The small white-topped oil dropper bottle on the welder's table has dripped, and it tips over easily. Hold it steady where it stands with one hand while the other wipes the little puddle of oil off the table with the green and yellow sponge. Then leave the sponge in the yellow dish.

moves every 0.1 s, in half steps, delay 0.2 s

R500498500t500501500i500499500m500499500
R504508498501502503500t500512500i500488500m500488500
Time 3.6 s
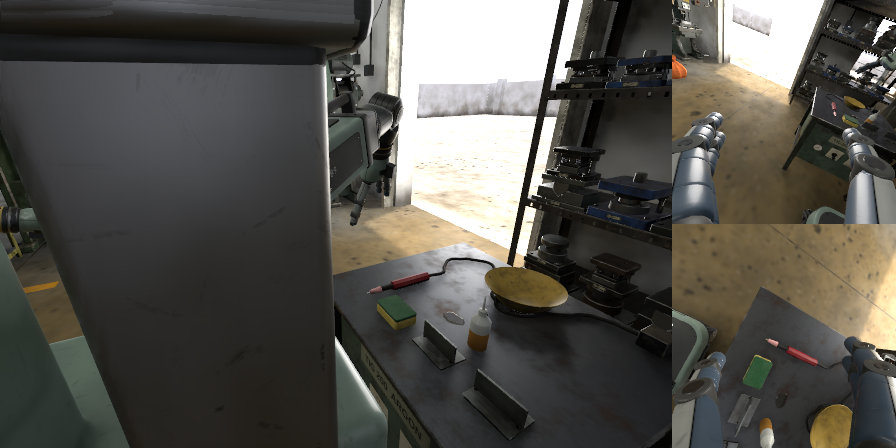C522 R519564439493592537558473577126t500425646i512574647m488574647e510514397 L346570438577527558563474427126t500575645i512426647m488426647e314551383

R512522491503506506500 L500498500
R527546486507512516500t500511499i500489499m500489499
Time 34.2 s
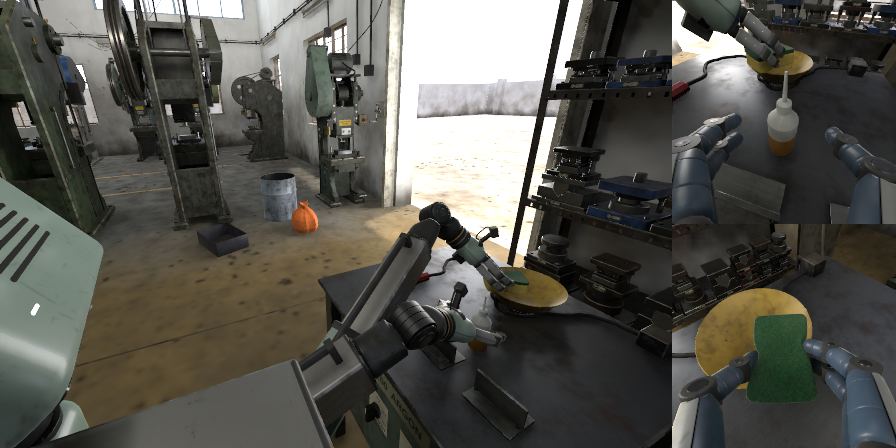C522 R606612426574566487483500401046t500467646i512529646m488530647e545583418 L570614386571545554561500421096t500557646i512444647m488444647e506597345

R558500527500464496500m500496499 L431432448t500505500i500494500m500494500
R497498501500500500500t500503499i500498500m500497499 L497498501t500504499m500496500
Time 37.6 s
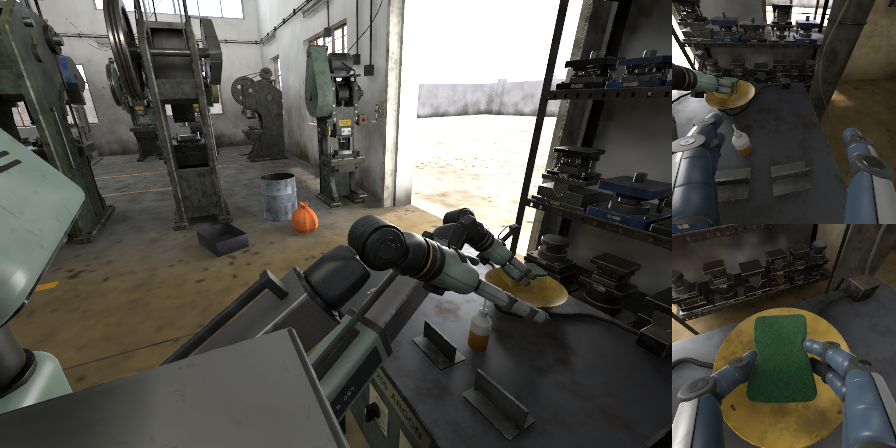C522 R621613433577564505506500400047t500466646i512529647m488531647e557583415 L563572358585546524527500404126t500575646i512426647m488425647e491559336

R498496499t500505499i500497499
Rt500504500i500498500m500496500
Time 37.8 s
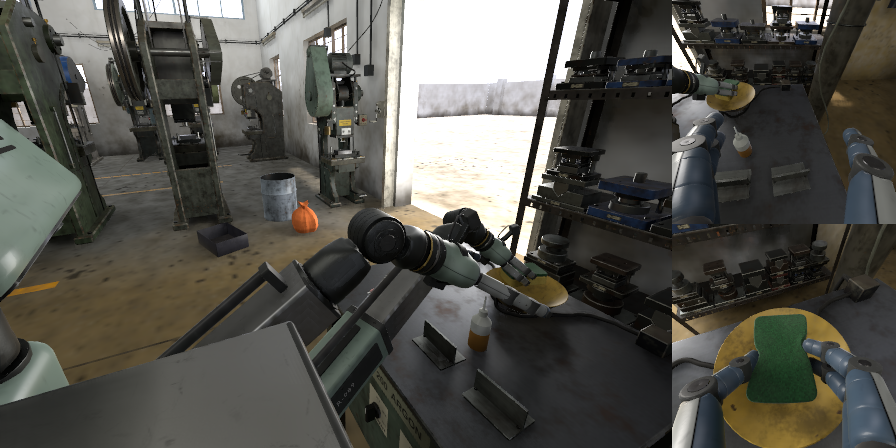C522 R621613433577564505506500400045t500467646i512528646m488530647e556583415 L563570358585546524527500404126t500575646i512426647m488425647e491556336

Rt500503500m500497500
Ri500499500
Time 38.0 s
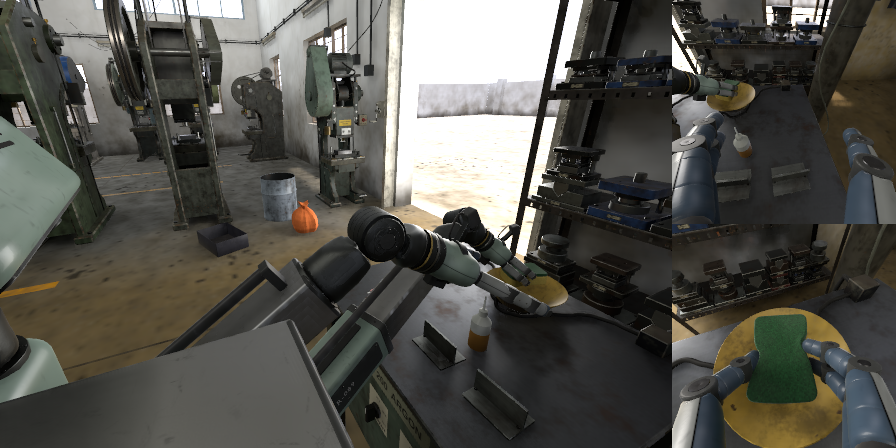C522 R621612433577564505506500400045t500467645i512528646m488530647e556582414 L563570358585546524527500404126t500575646i512426647m488425647e491556336

Rt500503499
hold
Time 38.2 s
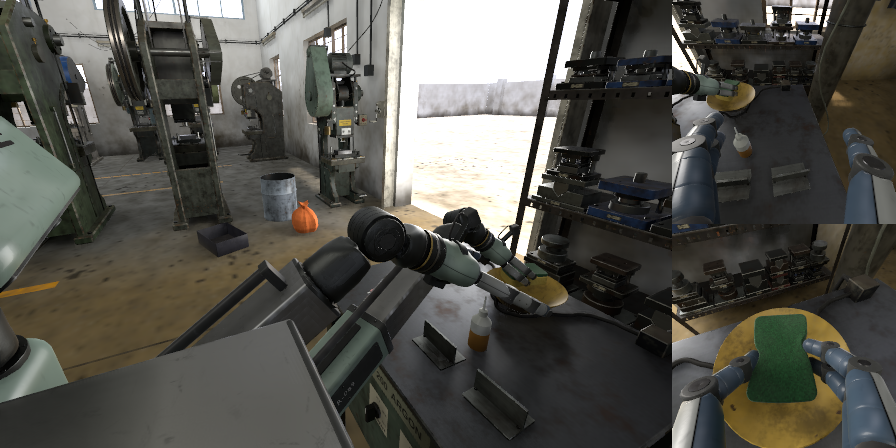C522 R621613433577564505506500400046t500467646i512529647m488531647e556582414 L563570358585546524527500404126t500575646i512426647m488425647e491556336

R499504502m500497499
R502514501t500503500
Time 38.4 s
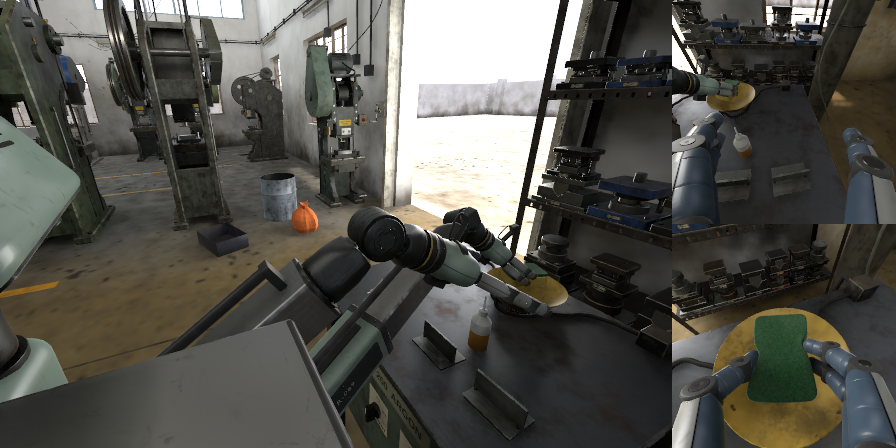C522 R621612433577564505506500400047t500466646i512529647m488531647e556582414 L563570358585546524527500404126t500575646i512426647m488425647e491556336

R505530503
R508542502
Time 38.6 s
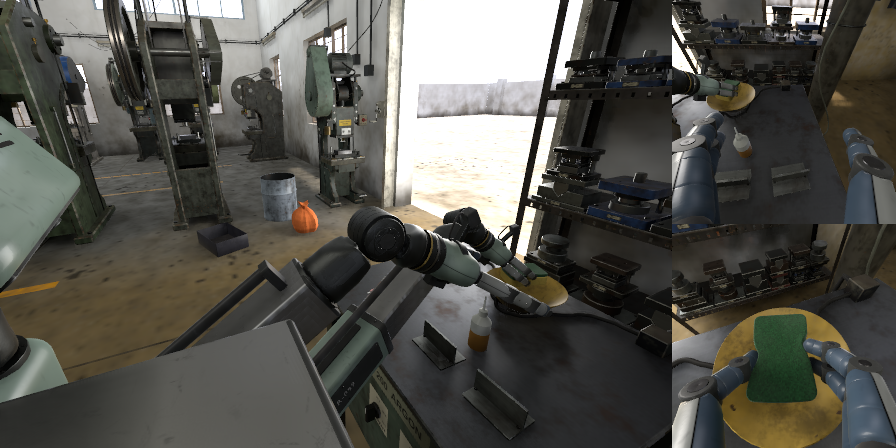C522 R621613433577564505506500400047t500466646i512529647m488531647e556583414 L563570358585546524527500404126t500575646i512426647m488425647e491556336

R510550503t500505499m500496499
R511552502t500506499i500497499
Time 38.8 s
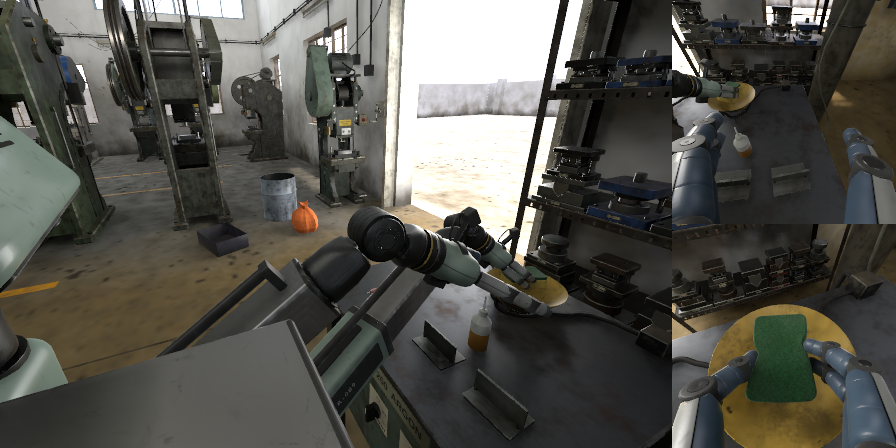C522 R621616433577564505506500400048t500465646i512529647m488531647e557585414 L563570358585546524527500404126t500575646i512426647m488425647e491556336

R509548501
R506538501
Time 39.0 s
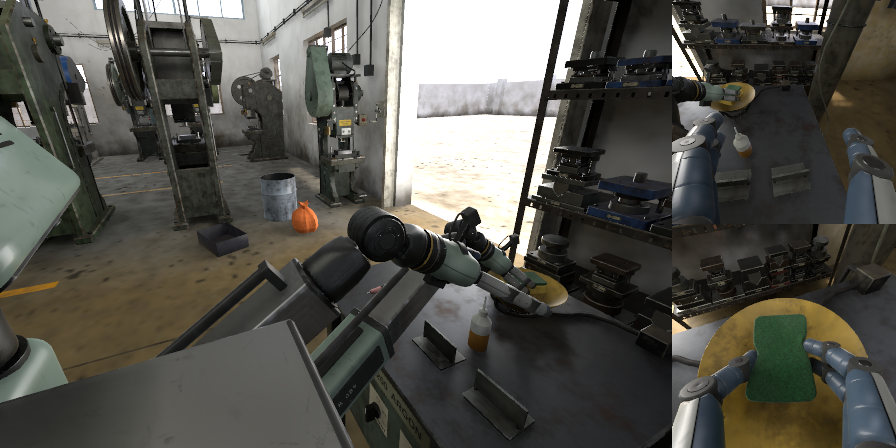C522 R622621434577564505506500400048t500465646i512529647m488531647e558589415 L563570358585546524527500404126t500575646i512426647m488425647e491556336

R503526502t500503499i500499500m500498500
R502512501t500496500i500507501m500506501
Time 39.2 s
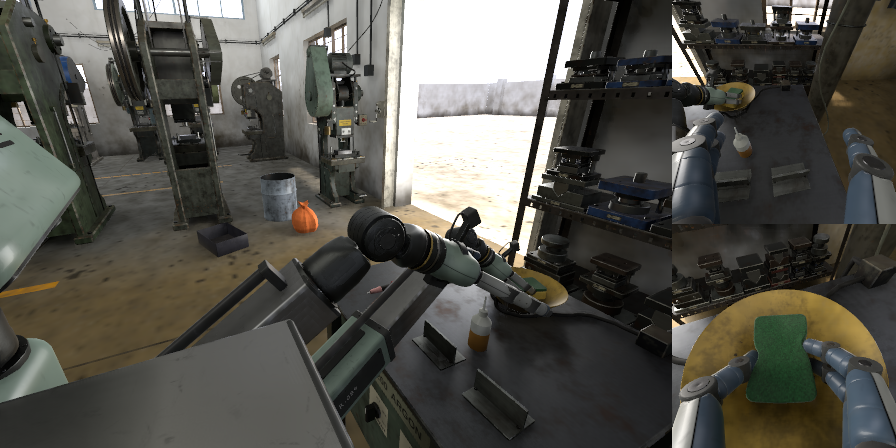C522 R623625434577564505506500400047t500466646i512529646m488531647e558593415 L563570358585546524527500404126t500575646i512426647m488425647e491556336

Rt500489500i500515500m500513500
Rt500488500i500515500m500513500
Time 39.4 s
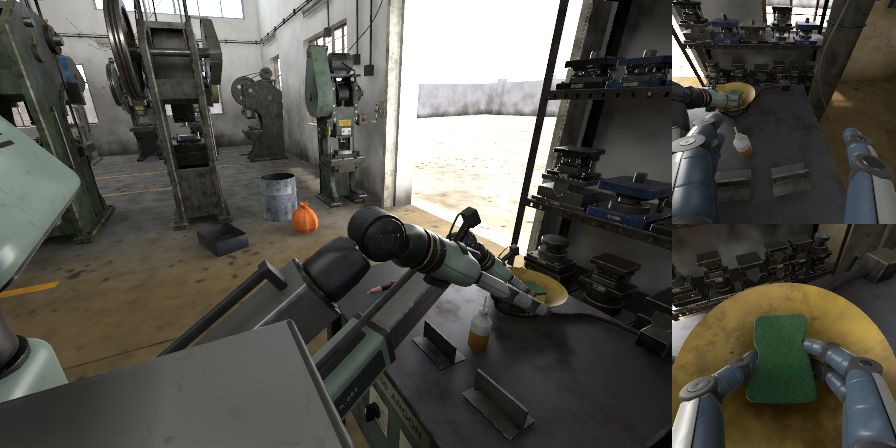C522 R624627434577564505506500400047t500466646i512529646m488531647e559595415 L563570358585546524527500404126t500575646i512426647m488425647e491556336

Rt500490499i500513499m500512499
Rt500495499i500506499m500506499
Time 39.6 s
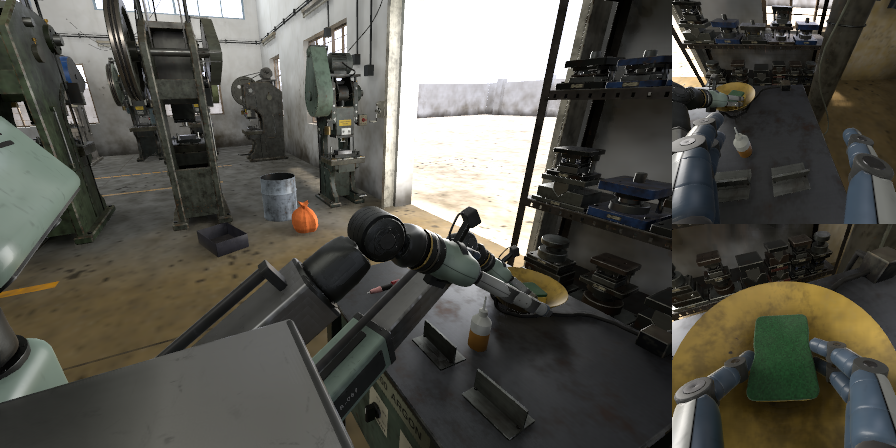C522 R624628434577564505506500400063t500459646i512538647m488539647e559596415 L563570358585546524527500404126t500575646i512426647m488425647e491556336

Rt500499500i500502500m500502500
hold
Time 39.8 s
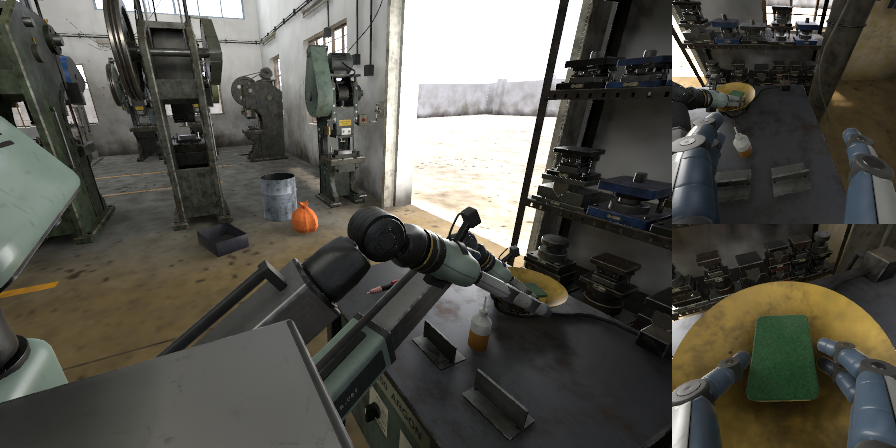C522 R624628434577564505506500400076t500453645i512546647m488546647e559596415 L563570358585546524527500404126t500575646i512426647m488425647e491556336

Rm500499500
hold
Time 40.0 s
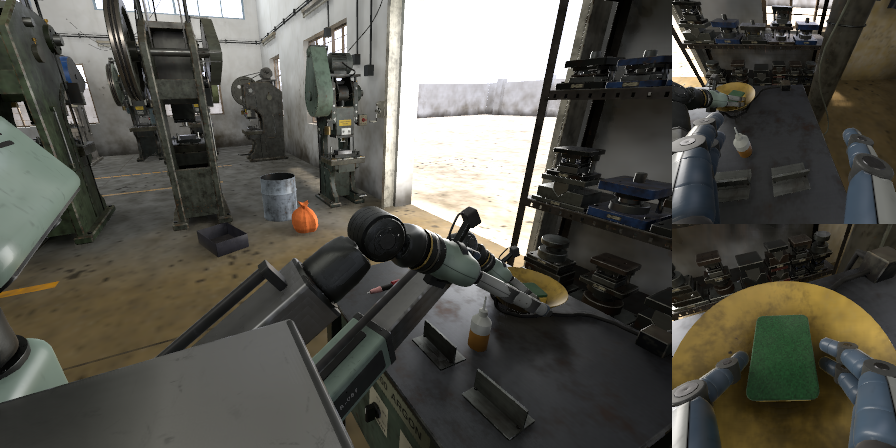C522 R624628434577564505506500400077t500452645i512547646m488547647e559596415 L563570358585546524527500404126t500575646i512426647m488425647e491556336

hold
hold
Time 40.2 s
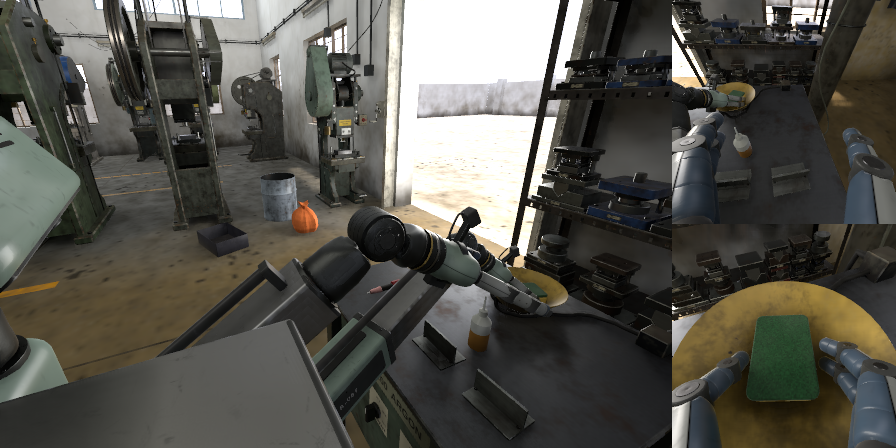C522 R624628434577564505506500400076t500453646i512546647m488546647e559596415 L563570358585546524527500404126t500575646i512426647m488425647e491556336

hold
hold
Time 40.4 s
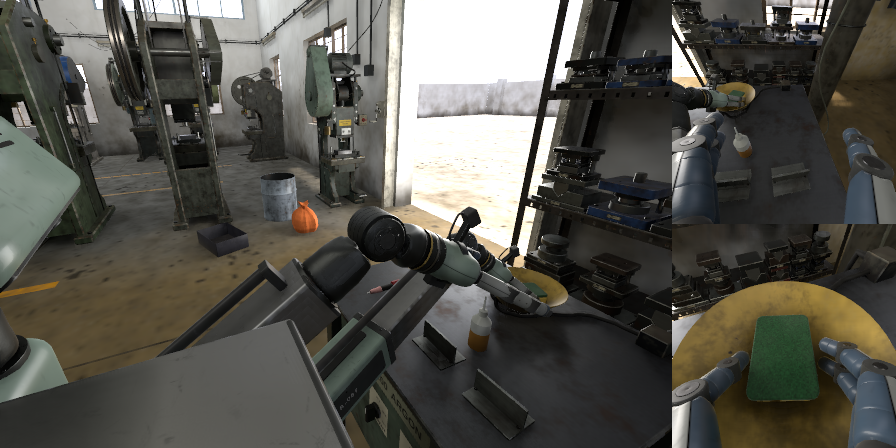C522 R624628434577564505506500400076t500453646i512546647m488546647e559596415 L563570358585546524527500404126t500575646i512426647m488425647e491556336

R499496502
hold
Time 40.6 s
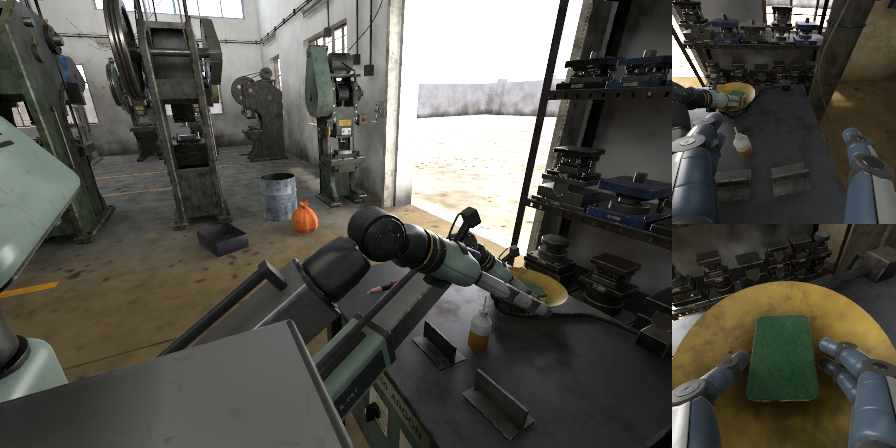C522 R624628434577564505506500400076t500453646i512546647m488546647e559596415 L563570358585546524527500404126t500575646i512426647m488425647e491556336

hold
R497494501t500498500i500501500m500502500
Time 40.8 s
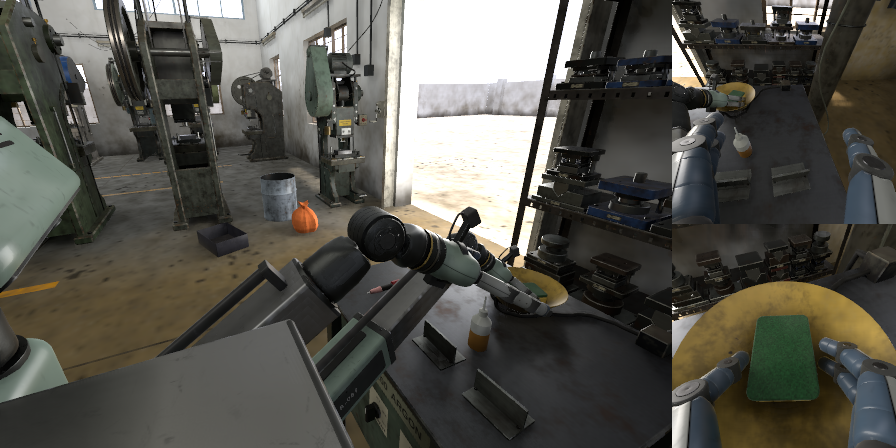C522 R624628434577564505506500400076t500453646i512546647m488546647e559596415 L563570358585546524527500404126t500575646i512426647m488425647e491556336

R494482499i500502500
R488464500t500494500i500506500m500507500
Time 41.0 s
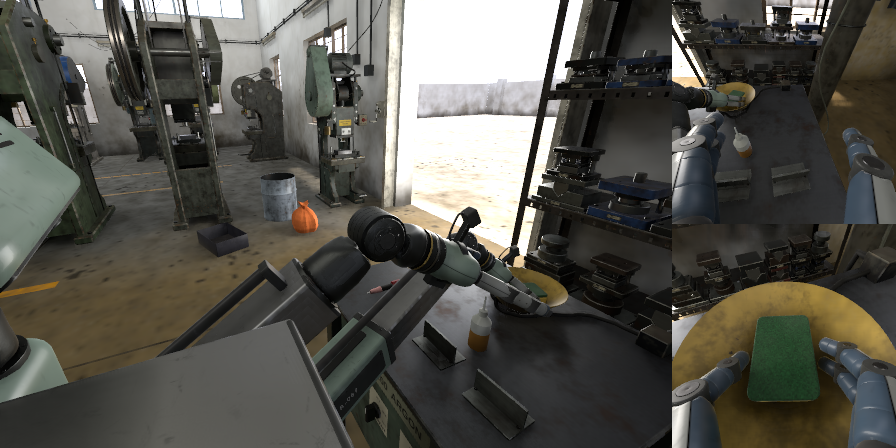C522 R624628434577564505506500400076t500453646i512546647m488546647e559596415 L563570358585546524527500404126t500575646i512426647m488425647e491556336

R479438500t500481500i500518500m500518500
R469418498t500477501i500526500m500526500
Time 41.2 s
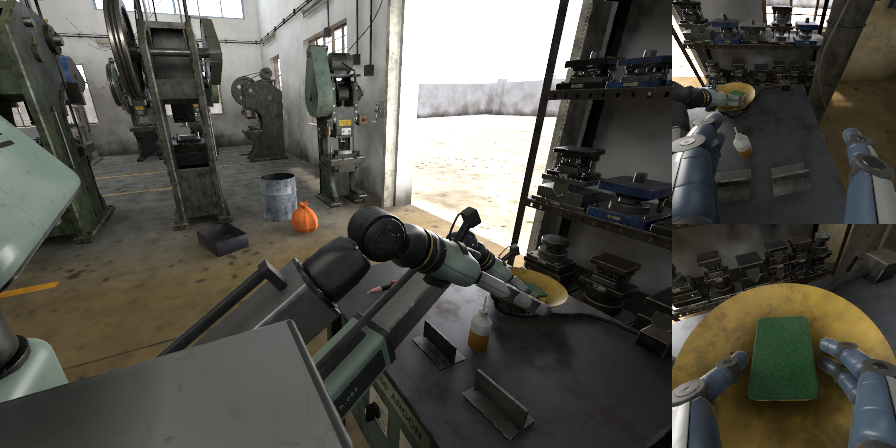C522 R624627434577564505506500400079t500451646i512547647m488547647e559595415 L563570358585546524527500404126t500575646i512426647m488425647e491556336

R455404497t500481500
R444398497t500491500
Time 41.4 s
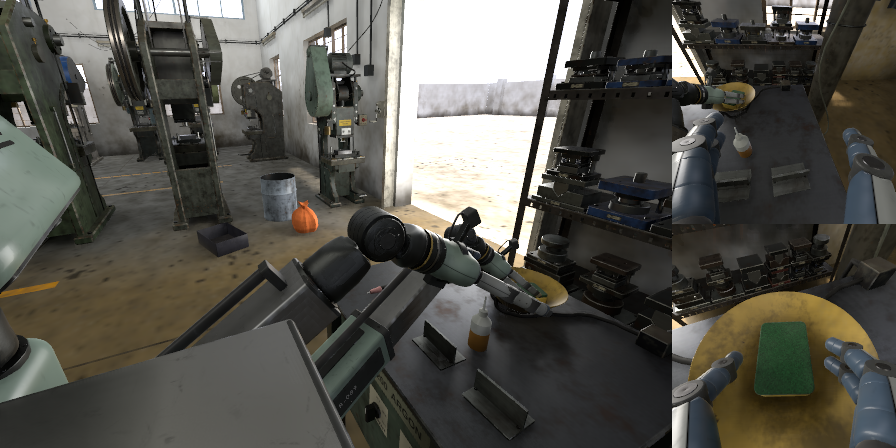C522 R622621434577564505506500400100t500441646i512558647m488558647e558591415 L563570358585546524527500404126t500575646i512426647m488425647e491556336

R438396499t500494499
R438400496t500497499
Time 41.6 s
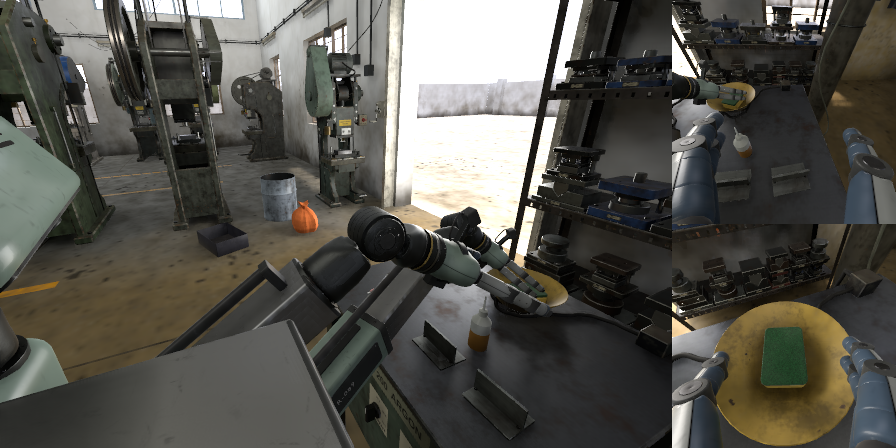C522 R619615433577564505506500400125t500429647i512572647m488571647e555585414 L563570358585546524527500404126t500575646i512426647m488425647e491556336

R448418498t500499499
R462440498
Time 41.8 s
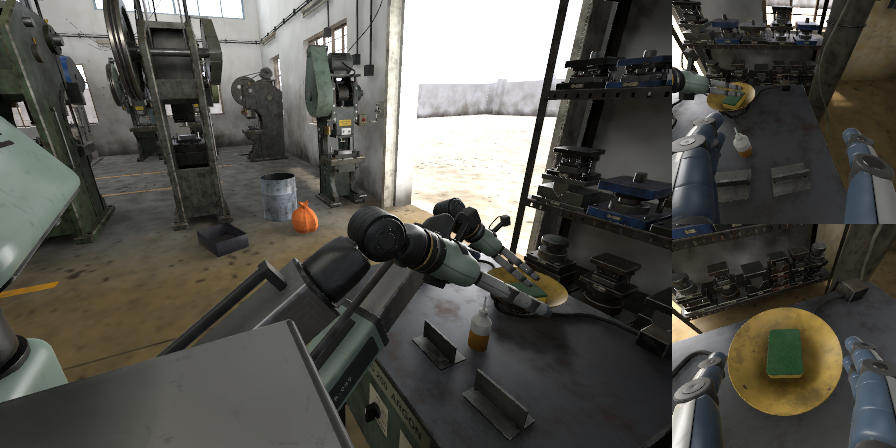C522 R613604433577564505506500400126t500425646i512574647m488574647e551577414 L563570358585546524527500404126t500575646i512426647m488425647e491556336

R479466500
hold
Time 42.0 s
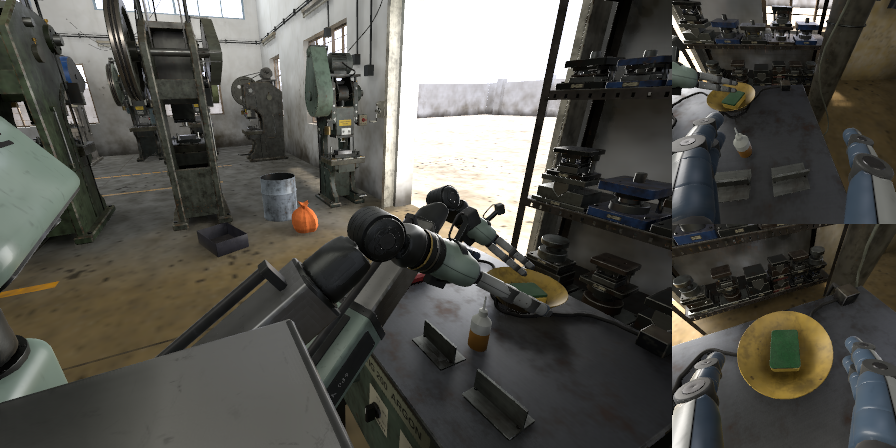C522 R608597433577564505506500400126t500425645i512574647m488574647e546571414 L563570358585546524527500404126t500575646i512426647m488425647e491556336

hold
hold
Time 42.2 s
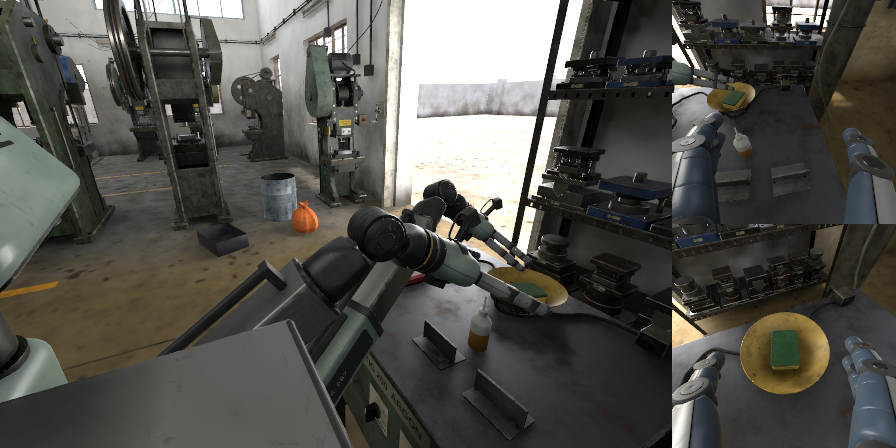C522 R607594433577564505506500400126t500425645i512574647m488574647e545568414 L563570358585546524527500404126t500575646i512426647m488425647e491556336

R497498501
hold
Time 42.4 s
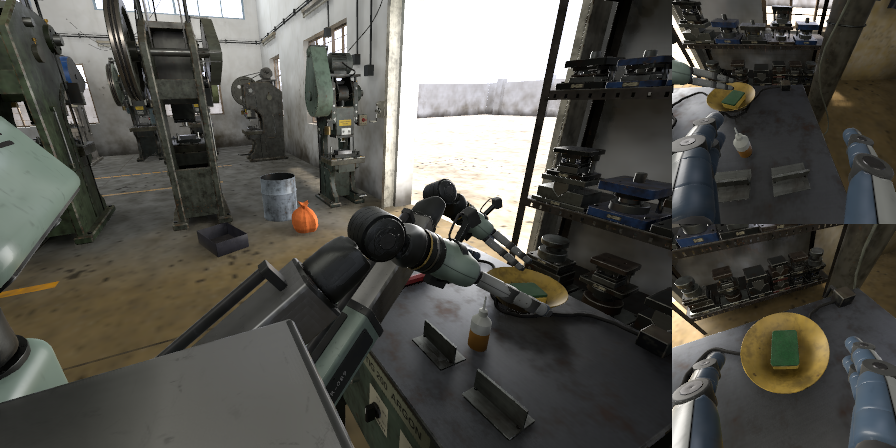C522 R607594433577564505506500400126t500425645i512574647m488574647e544567414 L563570358585546524527500404126t500575646i512426647m488425647e491556336

hold
hold
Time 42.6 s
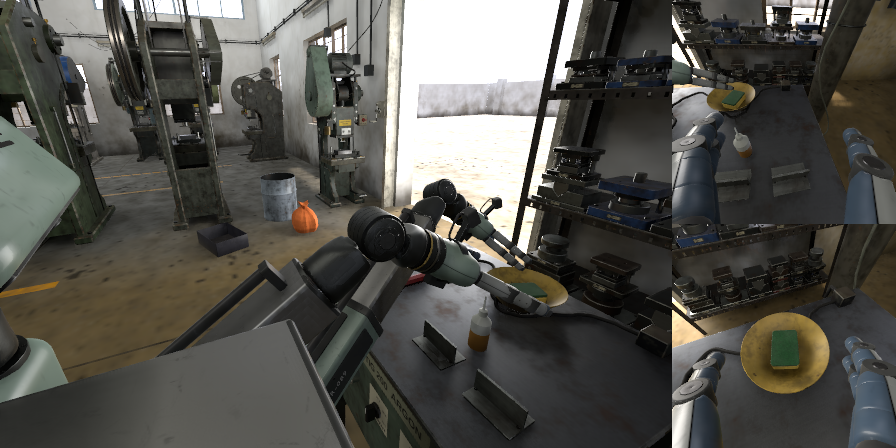C522 R607594433577564505506500400126t500425645i512574647m488574647e544567414 L563570358585546524527500404126t500575646i512426647m488425647e491556336

hold
hold
